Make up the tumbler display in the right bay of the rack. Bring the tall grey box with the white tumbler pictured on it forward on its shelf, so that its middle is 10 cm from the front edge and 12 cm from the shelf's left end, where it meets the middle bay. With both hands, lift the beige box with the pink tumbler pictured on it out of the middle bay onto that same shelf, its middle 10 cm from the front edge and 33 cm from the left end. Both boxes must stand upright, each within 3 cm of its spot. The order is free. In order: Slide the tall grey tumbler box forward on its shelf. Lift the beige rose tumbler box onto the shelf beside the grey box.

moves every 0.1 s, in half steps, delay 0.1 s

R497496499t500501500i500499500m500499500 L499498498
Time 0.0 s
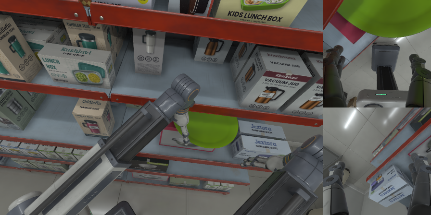C553 R604649287500600500437500578126t500425646i512574647m488574647e585596272 L525649334499600500564500423126t500575645i512426647m488426647e508598319

R486494508504504502500t500509500i500491500m500491500 L493492492503496498500
R469490523510512508500t500512500i500488500m500488500 L484486481510492494500
R445482540514524515500t500511500i500489500m500489500 L473472474520486490500
R425476557519532524500t500508499i500490499m500490499 L466458474528480488500
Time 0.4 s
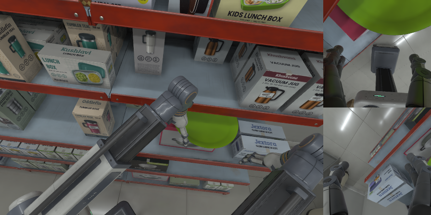C553 R597648293494600506445491583108t500436646i512562647m488562647e582595273 L522647331503600508569504427126t500575645i512426647m488426647e503597312

R414470566519536528500t500507500i500489500m500489500 L464444482533478485500
R410466568517536532500t500506500i500489500m500489500 L464436494533480485500
R409462566516536535500t500506500i500488500m500488500 L464434505534480487500
R407460563515534537500t500507500i500490500m500490500 L466434518534480487500
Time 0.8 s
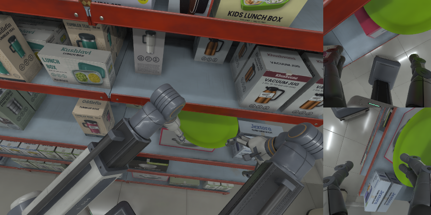C553 R580642306478595521470473591091t500443646i512551647m488551647e577593276 L516635329510595530579511439126t500575645i512426647m488426647e494592300

R409456559512534539500t500508500i500496500m500496500 L468438528533480485500
R410452556510532540500t500508500i500496500m500496500 L470442539533482485500
R409450555509532542500i500500499m500500499 L472448550533482485500
R409448555508530544500t500505500i500492499m500492499 L471452557532482483500
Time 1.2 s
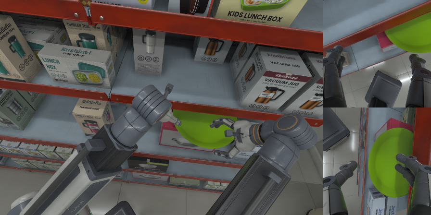C553 R560632319459584536503462592075t500452646i512544647m488544647e569590280 L509622337514583554588515455126t500575645i512426647m488426647e486587293

R409448555506528545500t500501500i500499500m500499500 L471456564532484483500
R410452556503528545500t500503500 L472458566533484485500
R411458558503530545500t500511499i500493500m500493500 L473458568533484485500
R410462563503530545500t500502500i500501500m500501500 L476460568533484485500
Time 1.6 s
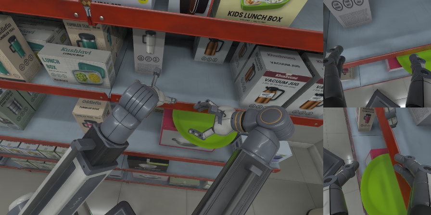C553 R540621332444567549535466587069t500455646i512542647m488542647e561590283 L503613352515566574594513470126t500575645i512426647m488426647e480588294

R410472568503528545500 L475460567531484486500
R410480572505528544500t500496500 L475462564531484486500
R410492575505530544500 L479464562533486485500
R408502576503530545500 L481466558531486486500
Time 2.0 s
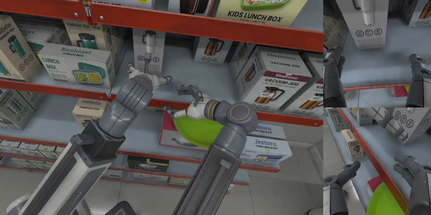C553 R520616348437546563562481576067t500457646i512542646m488542646e547595288 L498604368511546588598508484126t500575645i512426647m488426647e477591299

R415510568503526540500 L482470548528488488500
R426516556503522533500 L486476539523490488500
R441518542504518526500 L490480529518492491500
R457516530502514520500 L493486520515494493500
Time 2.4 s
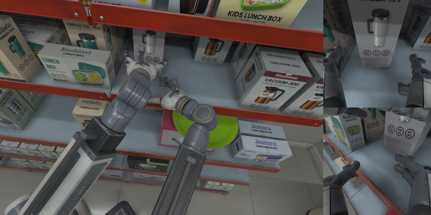C553 R501618363440526576578501562068t500457645i512542646m488542646e528609294 L494598379506526596600501494126t500575645i512426647m488426647e477595305

R475512517502508511500 L496492509
L498496501
R497498499501500502500
R499498498
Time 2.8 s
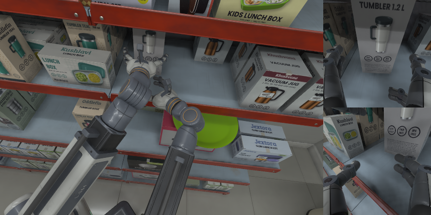C553 R498620365441522578580505559068t500457645i512542646m488542646e524613295 L494597381505523597600500495126t500575645i512426647m488426647e477596306

hold
hold
hold
R500496496 L498494497
hold
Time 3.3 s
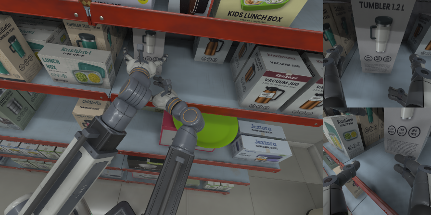C553 R498620366441522578580505559068t500457645i512542646m488542646e524613295 L494597381505523597600500495126t500575645i512426647m488426647e477596306

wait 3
Lt500505497i500495497m500495497
Lt500515491i500485492m500485492
Lt500523484i500476486m500476486
Lt500522483i500477485m500477485
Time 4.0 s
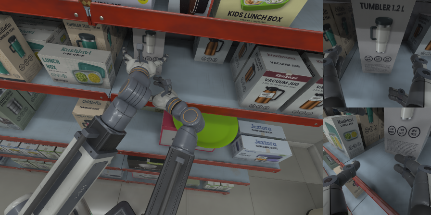C553 R498620365441522578580505559068t500457645i512542646m488542646e524613295 L493596381505523597600500495126t500580643i512421644m488421644e477596305

Li500484488m500484488
hold
Li500497497m500497497
hold
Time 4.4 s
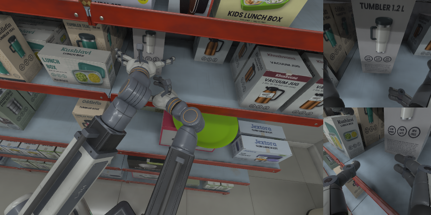C553 R498620365441522578580505559068t500457645i512542646m488542646e524613295 L493596381505523597600500495126t500601626i512399629m488399629e477596305

R498498501 L500498500t500495505i500506504m500506504
R498500513498500501500 L503496512498500501500t500488510i500513508m500513508
R499502529497500502500 L507496531494502501500t500488510i500513509m500513509
R503502547495500503500 L511502549487502501500t500493506i500511507m500511507
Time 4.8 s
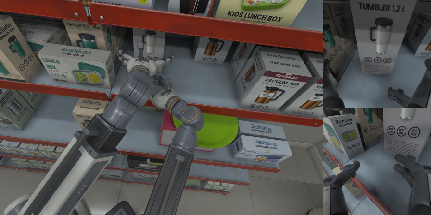C553 R498620367441523578580506559068t500457645i512542646m488542646e525613296 L494596383505524597600500495126t500595632i512406634m488406634e477596307

R504498558493498504500 L513506560481502500500t500494504i500503502m500503502
R506494552495498503500 L510504555484504500500i500504502m500504502
R503492540497500502500 L505500544491502501500t500491505i500507504m500507504
R500492528 L501498529496500500500t500492506i500509506m500509506
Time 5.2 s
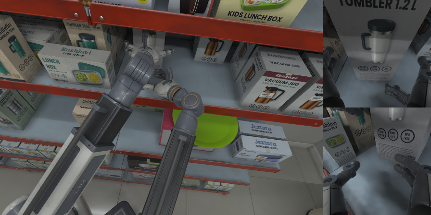C553 R499621379440524576579511560068t500457645i512542646m488542646e527611308 L496598395507535593600500493126t500588637i512413639m488413639e480590319

R501494518 L501498518t500490507i500511507m500511507
R501496509 L500498507t500495502i500505502m500505502
Lt500479507i500517506m500517506
Lt500498500i500502501m500502501
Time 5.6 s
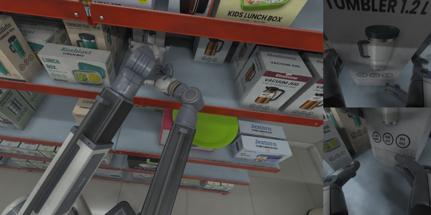C553 R499620383440525576579511560068t500457645i512542646m488542646e527611314 L497598399507536593600500493126t500575645i512426645m488426645e480589325

Lt500488505i500511505m500511505
Lt500481504i500518505m500517505
Lt500467505i500528506m500527506
Lt500469503i500526505m500525504
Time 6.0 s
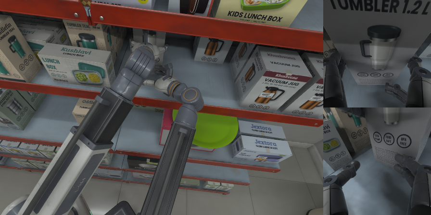C553 R499620383440525576580511560068t500457645i512542646m488542646e527611313 L496598399507536593600500493116t500566648i512432648m488433649e480589324

Lt500467503i500528504m500529503
Li500528503
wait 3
R502496511 L499496498
R502494522 L499494498
R500486516 L499484498
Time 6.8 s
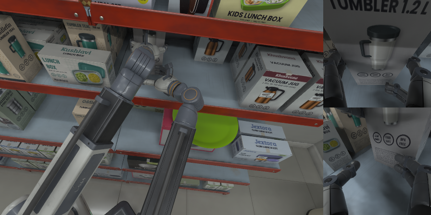C553 R499620385440525576580511560068t500457645i512542646m488542646e527610316 L497598399507536593600500493113t500564648i512434648m488434649e480589324

R498476501 L499474494
R493470481498500504500 L494468478
R489470462496498505500i500504501 L490468460
R486478438493500504500 L486478434
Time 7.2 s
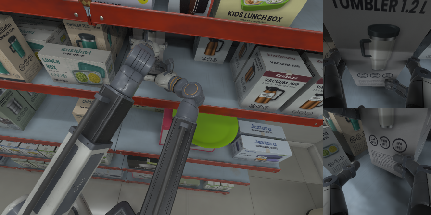C553 R499616384439525576579514559066t500457645i512539646m488542646e527606314 L496595397506537593600500493113t500564648i512434648m488434648e479585322

R484488419490500506500i500505501 L484488414502504499500
R482492408488500507500i500506501 L484492407502506499500
R482492408486500508500i500507501 L484492407
R485490413481498511500i500508500 L483494410
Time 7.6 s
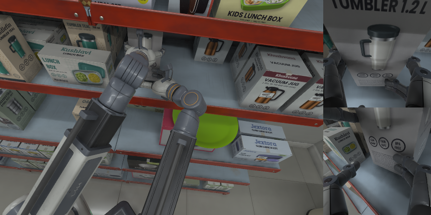C553 R495613367439527574579521558066t500457645i512539647m488542646e524604297 L493593380509536593600500491113t500564648i512434648m488434648e475586306

R486488422474496515500i500508500 L484494419500500500500
R489484451471494517500 L486492445500496500500
R495486480468490517500i500509500 L488492472500492500500
R499496503473490514500i500509500 L492502495500492500500
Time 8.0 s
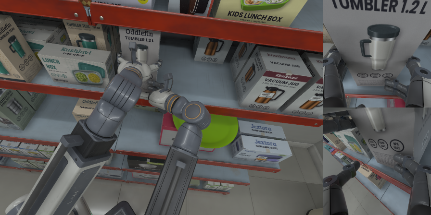C553 R493611354434532568575538554067t500457645i512540646m488542646e524600290 L490593367507536593600500492113t500564648i512434648m488434649e473587297

R501508513481494511500i500510500 L497512507500494500500
R500518504490496506500 L499520505500496500500
R499524491 L499522498
R500516488i500509500 L499512494
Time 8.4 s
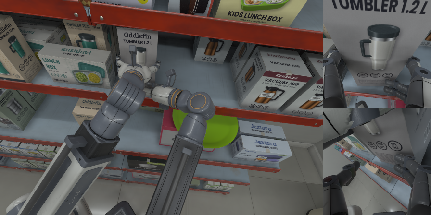C553 R493613355428536559569552551068t500457645i512542646m488542646e527599296 L489596368502536593600499498113t500564648i512434648m488434649e474590297

R499506494i500503500
Ri500496500
R499498498i500494500
Ri500494500 L499494498
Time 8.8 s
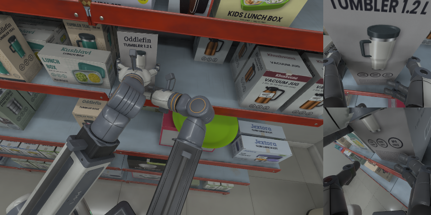C553 R492615354428536559569552551071t500457645i512548646m488542646e527601295 L489598367502536593600500498113t500564648i512434648m488434649e474592296

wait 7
Lt500470503i500526504m500527503
Lt500486503i500512503m500513503
Lt500501500i500500501m500499500
Lt500501500i500498500m500498500
Lt500502500i500498500m500498500
L499498498t500502500i500498500m500497499
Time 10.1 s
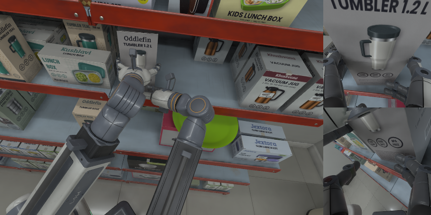C553 R492615354428537559569552551068t500457645i512543646m488542646e527601296 L489598367503536593600500497120t500568648i512430647m488431648e474591296

L499498498t500501501
hold
Lm500501501
Li500501501
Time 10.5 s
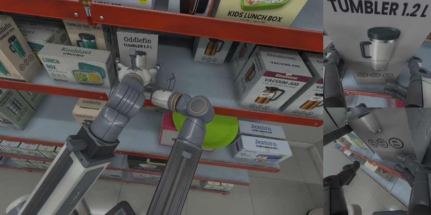C553 R493615354428537559569552551068t500457645i512543646m488542646e527601296 L489598367503536593600500497126t500571648i512428647m488429648e474591296

Lt500498501
hold
Lt500497501i500502501
Li500503501
R498498480 L499500482
R497498453 L497502455t500499500i500501500m500497498
R500500446503500498500 L489508451494500506500t500505497i500498499m500505498
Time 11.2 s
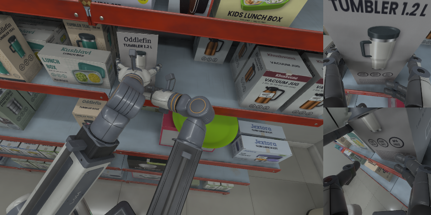C553 R492615352428537559569552551068t500457645i512543646m488542646e527601294 L489598366503536593600500497124t500570648i512428648m488430648e474591295

R502502464508500493500 L481514469486500511500m500508499
R503506477513500490500 L464524487475502517500m500510499
R502510476518498487500 L443532490466504525500m500511499
R498514473520498483500 L427538488462506530500m500511500
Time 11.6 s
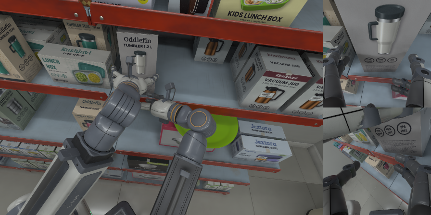C553 R493616344430536561571546554068t500457645i512543646m488542646e526603285 L484602358500546589600507496125t500574646i512427647m488437647e471591291

R494516478522500482500 L417538489461508533500m500512500
R490516483524498481500 L405538494461508533500m500512500
R485518486525498480500 L395536496462508530500t500498501i500501500m500499500
R482520490527498479500 L389534497464510529500t500482504i500513503m500508500
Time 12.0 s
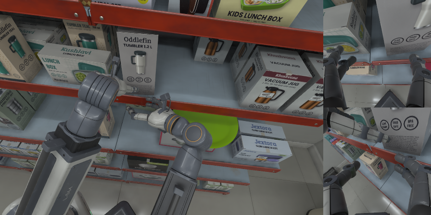C553 R492620339434535567575526561068t500457645i512543646m488542646e522607277 L466611356492568573595527485119t500575645i512427647m488451647e461587297

R480520493527496479500 L385530499466514525500t500495500i500504500m500504500
R476520496527496479500 L383528500470516520500t500491499i500509499m500504500
R476520498527496479500 L382524498473518516500t500493497i500507498m500502500
R474522499529496478500 L380520495477526512500t500490499i500509499m500502500
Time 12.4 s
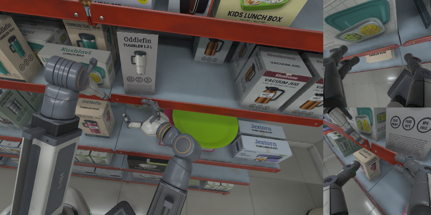C553 R488625338438531572576501565068t500457645i512543646m488542646e517614272 L441619355485583554587537467103t500565647i512434648m488456647e445586305

R469522500532496476500 L379514496483534506500t500490500i500511500
R469522500534496475500 L387504495494542501500t500490500i500512500
R472520500534496475500 L403494493503546498500t500491500i500512500
R475518501531496477500 L420488495512546497500t500492500i500510500
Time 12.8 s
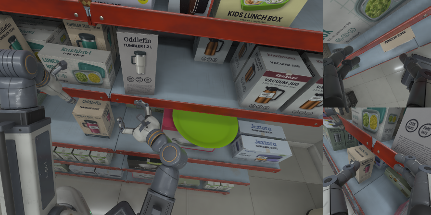C553 R482630339440524577571472564068t500457645i512543646m488542646e510622269 L416623354494588546574535442083t500553646i512447647m488457647e421586308

R475516501529496478500 L435484497518546499500t500494500i500505500
R478516502527496479500 L450484498522544498500t500499500i500504500
R480514502524498481500 L460484496525542499500t500499500
R480512502522498482500 L467486496527542498500m500502500
